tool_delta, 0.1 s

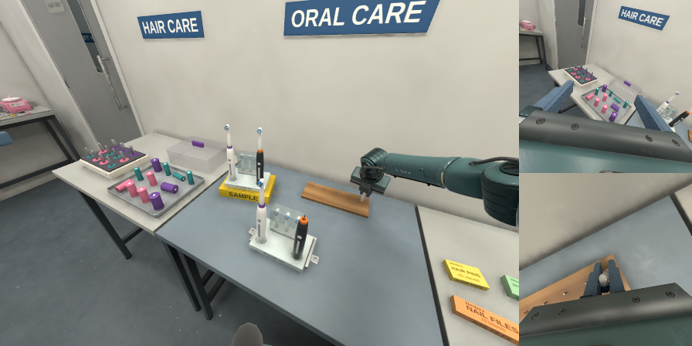R 413 471 554, 31 89 34, 75 -1 -67, 12. L -483 129 271, -16 19 97, 98 -4 18, 110. Base. Head -3 34. Camera 521, 0 57 82, 100 0 0

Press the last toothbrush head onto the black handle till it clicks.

R500500499500500500488 B500500500
